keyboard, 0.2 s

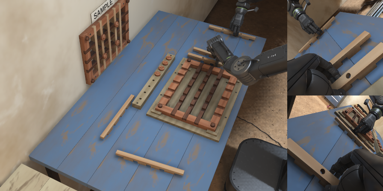R 563 1081 1609, 0 100 0, -45 0 -89, 16, tips 13 23 105, 20 51 106, 5 51 105, -9 34 56, -18 33 50. L 407 1080 1334, 0 100 0, -44 -1 -90, 15, tips 13 -24 105, 20 -51 106, 5 -52 106, -9 -33 56, -18 -33 50. Base. Camera 1102, 1 71 71, 100 -1 0

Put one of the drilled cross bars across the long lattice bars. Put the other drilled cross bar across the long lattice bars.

R> x15 thumb 1 10 -4 index 0 -5 -2 middle -1 -4 -2 ring 0 0 -1 little 0 0 -1 L> x15 thumb 1 -10 -4 index -1 4 -2 middle 0 4 -3 ring 0 0 -1 little 0 0 -2
